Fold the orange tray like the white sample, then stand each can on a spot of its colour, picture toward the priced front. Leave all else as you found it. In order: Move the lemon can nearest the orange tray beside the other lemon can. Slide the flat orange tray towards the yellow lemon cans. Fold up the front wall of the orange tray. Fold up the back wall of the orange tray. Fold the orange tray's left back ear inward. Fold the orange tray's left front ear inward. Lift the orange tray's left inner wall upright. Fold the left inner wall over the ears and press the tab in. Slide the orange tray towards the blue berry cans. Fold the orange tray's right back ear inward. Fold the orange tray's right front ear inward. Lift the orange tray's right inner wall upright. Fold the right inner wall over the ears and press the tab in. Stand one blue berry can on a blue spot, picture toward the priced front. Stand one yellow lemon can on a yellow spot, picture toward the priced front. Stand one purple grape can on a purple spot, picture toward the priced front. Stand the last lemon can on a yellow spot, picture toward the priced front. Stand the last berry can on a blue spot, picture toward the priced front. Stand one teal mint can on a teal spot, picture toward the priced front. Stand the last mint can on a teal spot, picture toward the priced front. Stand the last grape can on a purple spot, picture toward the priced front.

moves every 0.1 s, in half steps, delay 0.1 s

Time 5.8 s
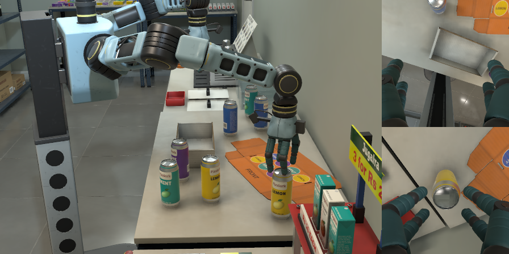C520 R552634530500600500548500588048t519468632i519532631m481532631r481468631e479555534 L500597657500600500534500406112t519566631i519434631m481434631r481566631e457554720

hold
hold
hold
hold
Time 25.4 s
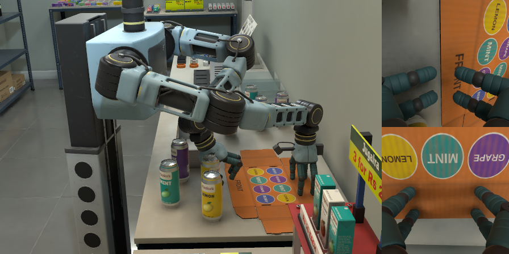C520 R575667568500600500495500600080t519452631i519548631m481547631r481452631e515594526 L520667574545589502589455504020t519518609i519482609m481482609r481518609e534581628

Rt499501500i500502500r500500501
hold
hold
R500520500m500504500 L506510500
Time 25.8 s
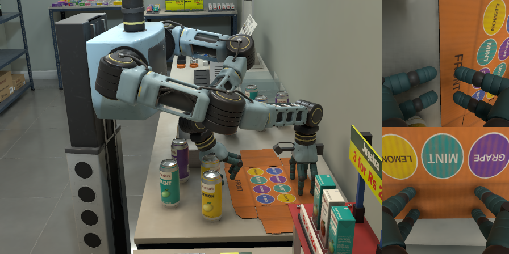C520 R575667568500600500495500600080t518452631i519548631m481548631r481452631e515594526 L521667574545589502589455504020t519518609i519482609m481482609r481518609e534581628

L510520501
Rr500499500 L512524501
L510522501
Rt500500501 L514514501
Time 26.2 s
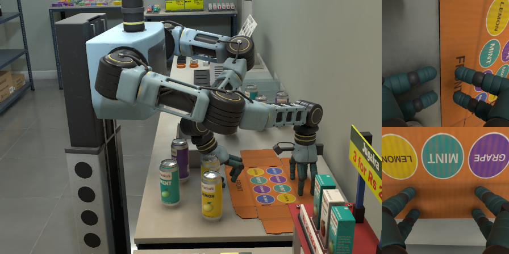C520 R575667568500600500495500600080t518452631i519548631m481548631r481452631e515594525 L522670574545589502589455504020t519518609i519482609m481482609r481518609e534582628

L516508503
Ri500502501 L518502503
L518502503
L516500501i500499500m500499500
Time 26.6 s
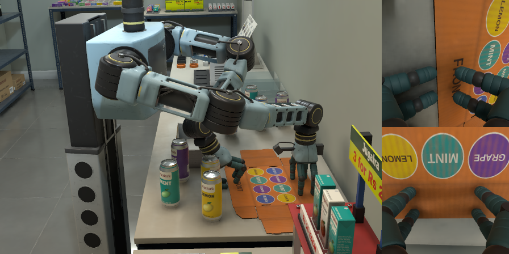C520 R575667568500600500495500600080t518452631i519548631m481548631r481452631e515594526 L524671574545589502589455504019t519518609i519483609m481483609r481518609e534583628

Rt500501500 L514498501
L512490501
Rm500499500 L510482501
Rm500498500 L510472501
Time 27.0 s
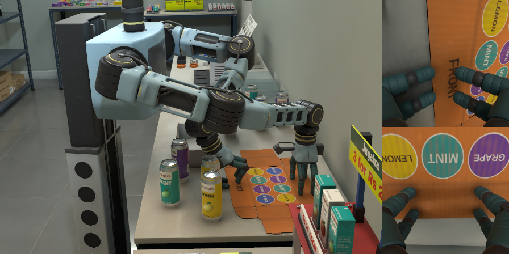C520 R575667568499600500495500600080t518452631i519548631m481551631r481452631e515594526 L525670574545589502589455504022t519518609i519480609m481480609r481518609e534582629

Rm500497500 L510464501e505474508
L512456501i500503499m500503499e505468508
L514448501i500504499m500504499e507462513
Ri500503500 L520438502e507458515
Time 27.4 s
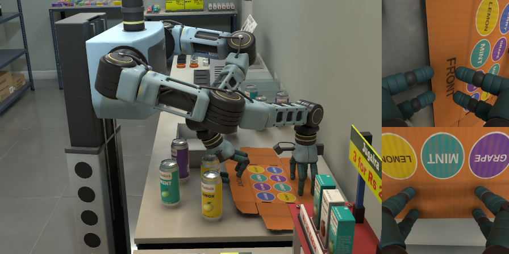C520 R575667568500600500495500600080t518452631i519548631m481549631r481452631e515594526 L526664574545589502589455504023t519518609i519479610m481479610r481518609e535579630

Rt501501500 L526430502i500505499m500505499
L536420503i500505498
Rr500500501 L546414502i500506498m500505498
L560408503m500506498
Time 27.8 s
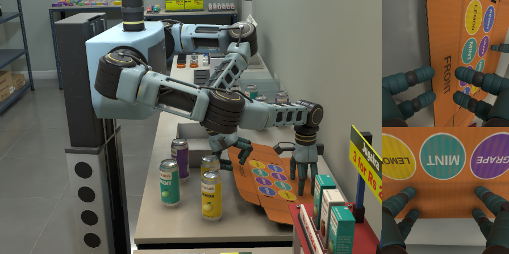C520 R575667568500600500495500600080t519452631i519548631m481549631r481452631e515594526 L528653574545589502589455504022t519518609i519480610m481480610r481518609e536572634

L574406504
Rt500501501r500501501 L590408505
L596416506i500504499m500504499
L578440504i500503500m500503500
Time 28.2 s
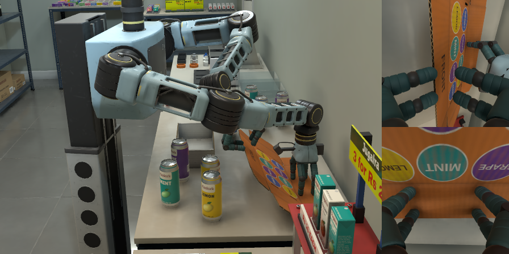C520 R576667568500600500495500600080t519452631i519548631m481548631r481452631e515594526 L538638575545589502589455504018t519518609i519484607m481484607r481518609e537564640

Rr500501500 L552468504
R496522500500500500500 Li500500502m500500502
L508502501i500498503m500498503
L480526498i500497503
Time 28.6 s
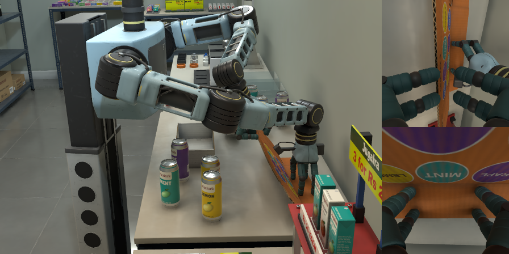C520 R576667568500600500495500600080t519452631i519548631m481548631r481452631e515594526 L545632575545589502589455504016t519518609i519486607m481486606r481518609e537561645

L450552498i500496504m500497504
L428576496i500496504m500496504
Ri500503501 L420586495i500495504m500496504e496540450
L422580496m500496504e493538445
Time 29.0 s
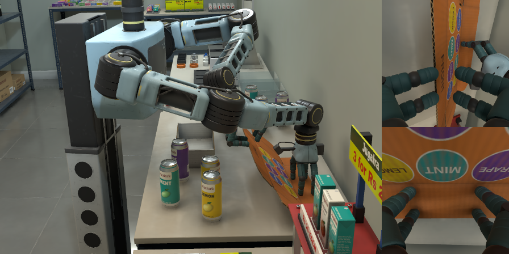C520 R575667568500600500495500600080t519452631i519548631m481548631r481452631e515594526 L537639575545589502589455504018t519518609i519484608m481484608r481518609e537563642

Rt499500500 L428566496i500497503
L446540498i500499501m500499501
Rr500501500 Li500501499m500501499
L488508501i500501498m500501498
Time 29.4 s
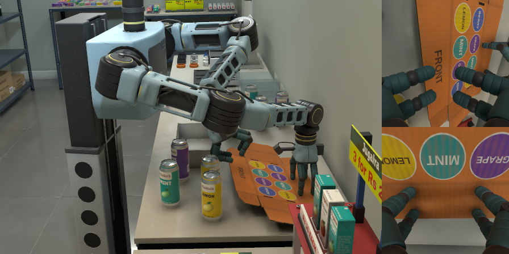C520 R575667568500600500495500600080t518452631i519548631m481548631r481452631e515594526 L527648574546589502589454504021t519518609i519481611m481481611r481518609e536568634

Lm500501498
hold
hold
L487524535t500506500i500494500m500494500r500506500
L476548570t500516507i500484508m500483508r500517508
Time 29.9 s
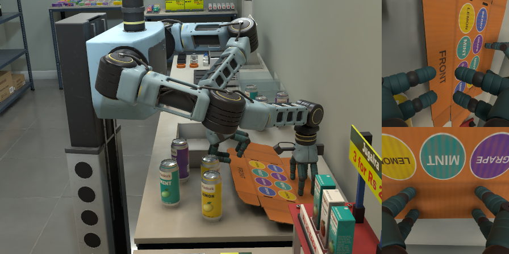C520 R575667568500600500495500600080t518452631i519548631m481548631r481452631e515594526 L526649574545589502589455504020t519518609i519482609m481482609r481518609e536569633

Rt500500501 L478570596t500517509i500483509m500483509r500517509
Ri500502500 L490576599t500512508i500487508m500487508r500513508
L516562576
L536544549
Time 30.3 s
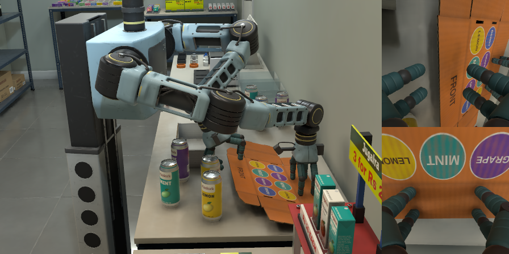C520 R575667568500600500495500600080t518452631i519548631m481548631r481452631e515594526 L523658586546589502589454504053t519535618i519466617m481466617r481534617e538572639

L556524525e505494537
R498518500 L563512511500500500500e503486530
R498506500t500501500 L552504504
R498492500
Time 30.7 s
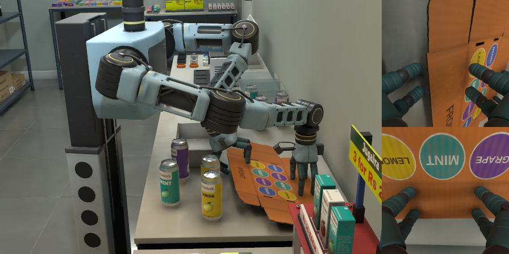C520 R575667568500600500495500600080t518452631i519548631m481548631r481452631e515594526 L530663592545589502589455504057t519537619i519463619m481463619r481536619e539573645

R492476497r500500501
R485462493m500500501
R459456481i500501500
R436464471i500499500 L496498502
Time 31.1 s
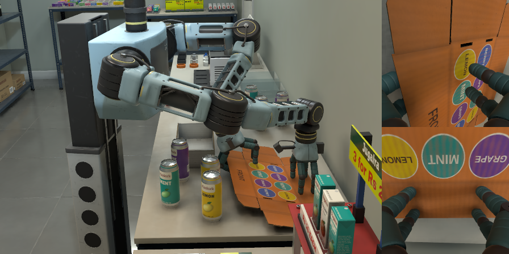C520 R575665568500600500495500600081t518452631i519550631m481548631r481452632e515593523 L534663592545589502589455505057t519537619i519463619m481463619r481536619e539572647

R416488469r500500499
R412510475
R429528484i500499500
R452536492
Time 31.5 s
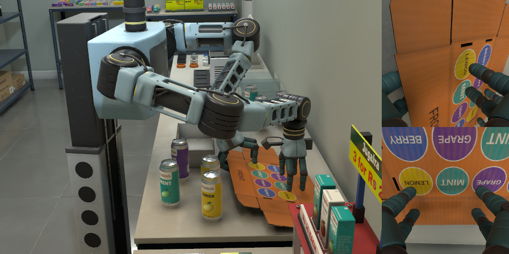C520 R565661564501600500495500600081t518452631i519549631m481548632r481452631e511591511 L534663592545589502589455505057t519537619i519463619m481463619r481536619e539572647

R476536498m500500499
R488532501
R492532499i500499500
R494534500
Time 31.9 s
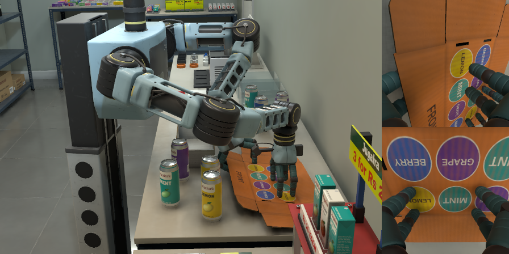C520 R559665563500600500495500600081t518452631i519549631m481548631r481452631e509593508 L534663592546589502589454505058t519537619i519462619m481462619r481536619e539572647

Rt501500500 Li500502499m500502499
Lm500503499
hold
hold
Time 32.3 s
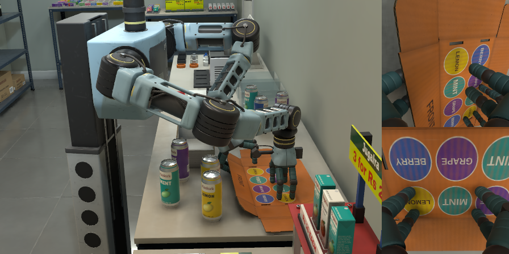C520 R559667563500600500495500600081t518451631i519548631m481548631r481452631e509594508 L534664592546589502589454505058t519537619i519462619m481462619r481536619e539572647

Rt500501501 L508452501t500508509i500493512m500494512r500509511
Rm500501501r500500501 L520412502t500513512i500485514m500485514r500516512
Ri500499501 L536404503t500511509i500485512m500486512
L548426502t500508504i500490506m500490506r500509504
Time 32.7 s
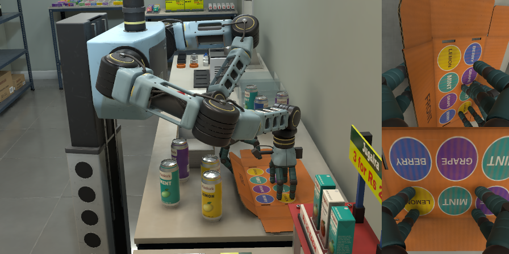C520 R559667563500600500495500600081t518451631i519548631m481548631r481452631e509594508 L535657592546589502589454504081t519547629i519450631m481449631r481547629e539569648

L556458503i500497502m500497502e495466532
Rt501502500 L560478503m500502501
L562494503t500501500i500505501m500505501
L562502503500500500500i500507501m500507501
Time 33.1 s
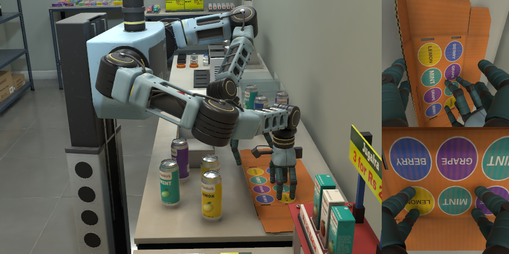C520 R559667563501600500495500600081t519451631i519548631m481548631r481452631e509594508 L543650593545589502589455504097t519553631i519439633m481439633r481553631e538563654

Ri500499501 L560512503i500509501m500509501
L556520505i500510500m500510500
L550528504i500510500m500510500
L542530503i500510500m500510500
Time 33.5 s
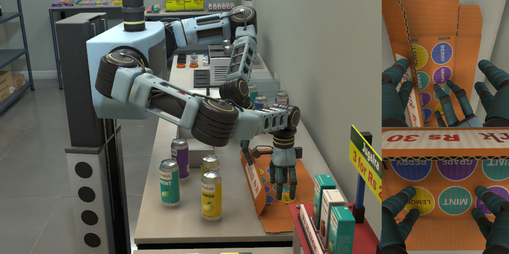C520 R559667563501600500495500600080t519452631i519548631m481548631r481452631e509594508 L551651593545589502589455504094t519553631i519442632m481442632r481553631e538563657

L530524502i500510500m500510500
L518516501m500509500
Rr500499500 Li500509500m500509500
Rt500502501
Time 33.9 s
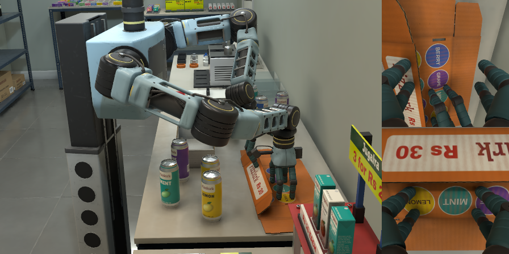C520 R559667563501600500495500600080t519452631i519548631m481548631r481452631e509594508 L555654593544590502590456504092t519553631i519445631m481445630r481553631e538565657

Rm500501500 Lm500509501
Li500509501m500510501
Li500510502
Lm500510502
Li500510502m500510502
Ri500498501
Rt500502500 Li500511502m500511502
hold
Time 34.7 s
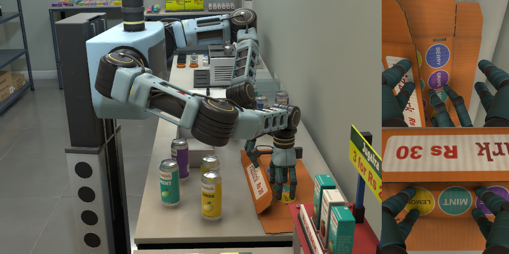C520 R559667563500600500496500600080t519452631i519548631m481548631r481452631e509594508 L555654593544590502590456504091t519553631i519446630m481446630r481553631e538565657

Rr500499499 Lm500511503
Rm500501499
Li500510502
hold
R496520500i500497500m500499500r500501500 L510506501i500509502
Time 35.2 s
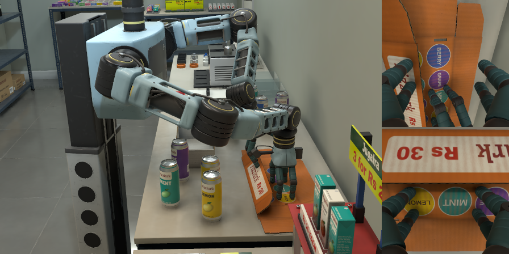C520 R559667563500600500496500600081t518452631i519549631m481549631r481451630e509594508 L555654593544590502590456504089t519553631i519448631m481447631r481553631e538565657

Rr500501501
Rt500502501
Ri500497501 Li500508502
Lm500510501
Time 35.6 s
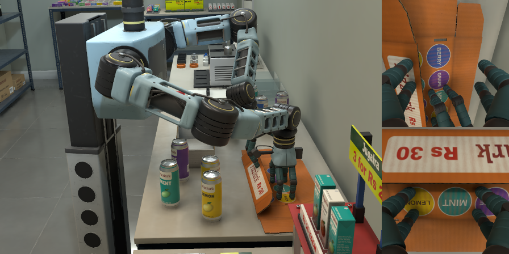C520 R559667563500600500496500600081t518451631i519548631m481549631r481451631e509594509 L555654593544590502590456504089t519553631i519448631m481447632r481553631e538565657

hold
Rm500499501 Li500507501m500509501
hold
Rr500502500 L508500501500500496500
L502466500500502498500i500506501m500508501
L500434502500504504500e490454519
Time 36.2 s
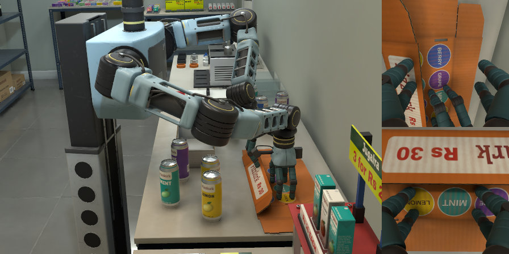C520 R559667563500600500496500600081t518451631i519548631m481548631r481451631e509594508 L555654593544590502590456504088t519553631i519448632m481448632r481553631e538565657

Rt500503501i500497501 L506428502500504518500i500505500e489456531
R496518498 L520444502499502534500m500504500
R494502498 L542476502498500546500i500497499m500497499
R486486499 L562500501498500552500i500494499m500493499
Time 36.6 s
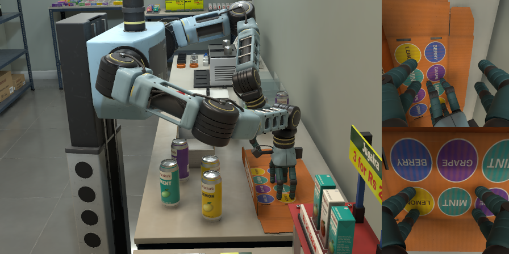C520 R559667563500600500496500600081t518452631i519549631m481549631r481452631e509594508 L556645594534594501594466502083t519553631i519453632m481455632r481553631e537560661

R450484498500502500500t501503500r500499500 L574516500498500554500m500493499
R416486497500504500500t501502500i500497501r500499500 L576526500498500554500
R418500497t500499500i500501500 L572544502496500552500
R444514497t500497499i500502499 L562564501496500550500i500499500
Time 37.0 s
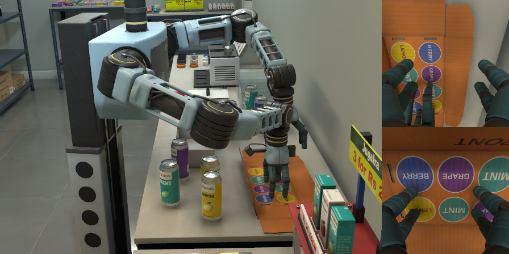C520 R552665563500600500497500600075t519455632i519546632m481548631r481452631e508594504 L567647594506600501600494503089t519553631i519448631m481448631r481553631e538565661

R474524500 L544580504497500536500m500499500
R492528499 L526586502
R496522500m500501500e502502504 L510576503
Rm500501500 L500560502
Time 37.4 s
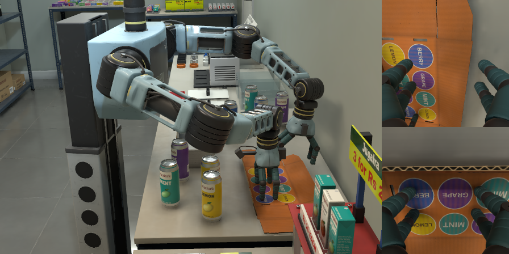C520 R547667563500600500497500600079t519452631i519547631m481547631r481452631e505595501 L574658594486599500599514503089t519553631i519447631m481447631r481553631e539577653

Rt500500501i500502500 L490536501500500502500
L480514500499500508500
Rm500502500 L476486500499500514500
Rr500501501 L474466498498500520500
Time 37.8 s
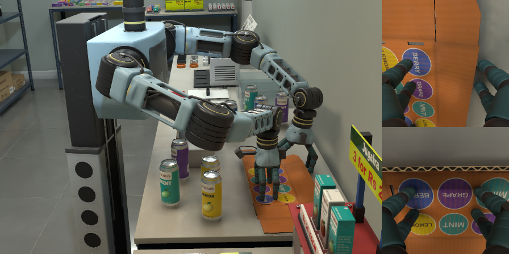C520 R547667563500600500497500600079t519452631i519547631m481547631r481452631e506594501 L572664594484599500599516502089t519553631i519447631m481447631r481553631e539582651

L474450498498500528500
Ri500503501 L472442498499500534500
Rm500502500 L466440499499502538500r500497500
Rt499501500m500503500 L458442498499502540500i500501500m500501500
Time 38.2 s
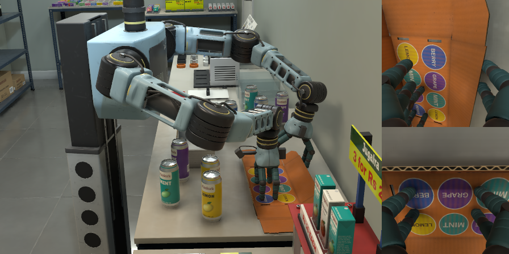C520 R547667563500600500497500600079t519452631i519547631m481547631r481452631e506594502 L568657594470595499595530503093t519556631i519447631m481447631r481556631e539581651

Ri500504500 L450452498499500538500t500493501i500507501m500507501r500491502
L444464497499500536500t500489501i500513501m500513501r500485502
L436482497500500528500t500490502i500510501m500511501r500486502
L430498496t500492501i500506500m500506500r500490501
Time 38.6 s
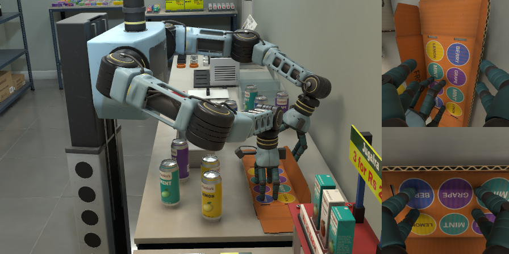C520 R547667563500600500497500600079t518452631i519547631m481548631r481452631e506594502 L561649594453588498588547502080t519552631i519455632m481455632r481552632e539580650

Ri500504501m500502501 L432512496i500501499r500494500
L438520497500500506500t500497500i500498499m500498499r500497500
L450526498t500499500i500496500m500496500r500498500
L460528499t500502500i500492500m500492500r500501500
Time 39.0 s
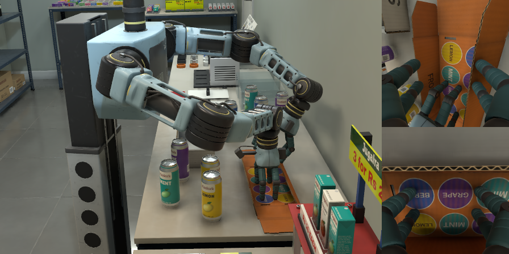C520 R547667563500600500497500600079t518452631i519547631m481548631r481452631e506594501 L551651593448586498586552502076t519549631i519457632m481458632r481550631e539581654

Rm500503500 L472522500m500492500
Rt500500501i500505500 Lt500501500i500494499
Lr500499500
Li500498500
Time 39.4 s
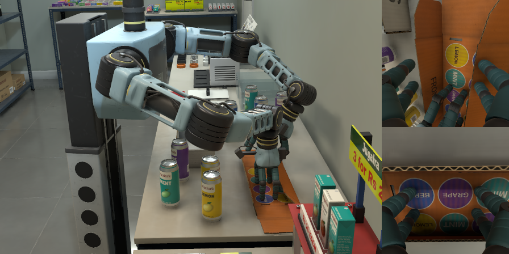C520 R547667563500600500497500600079t518452631i519547632m481548632r481452631e506594501 L548652593449586498586551502087t519553631i519450631m481450632r481553631e538582656

Lm500498499r500499500
Rt501499500 Li500499500
Lt500499501
Rr500499500
Rm500503499
Ri500506499
hold
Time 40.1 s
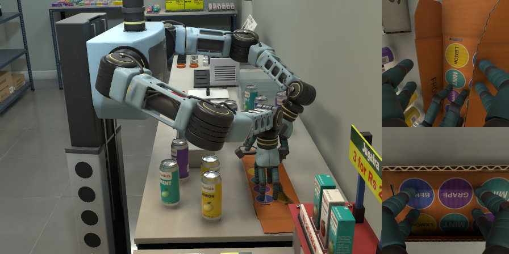C520 R547667563500600500497500600079t519452631i519547632m481548631r481452631e506594502 L548653593449586499586551502089t519553631i519448631m481448631r481553630e538582656

Rm500499500
hold
Rm500498501 Lt500499500
Rt500499500m500497501
Ri500507500
Rm500496500 Lr500499501
hold
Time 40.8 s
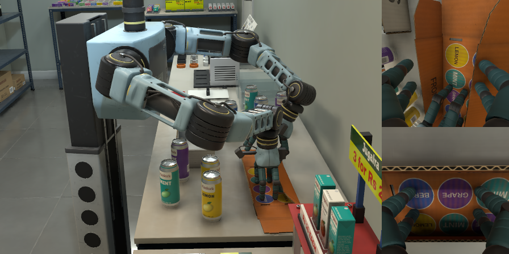C520 R547667563500600500497500600080t518452631i519548631m481549631r481452631e506594502 L548653593449586498586551502089t519553630i519448631m481448631r481554631e538582656

Rm500496500
Rm500496500
Rt501500500i500507500m500496501
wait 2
L504466504501500486500t500489501i500513500m500513501r500487501
Ri500507500 L513428509500496472500t500480500i500526499m500526499r500473500e500434542
L524420524498468476500t500472499i500537495m500537495r500460496
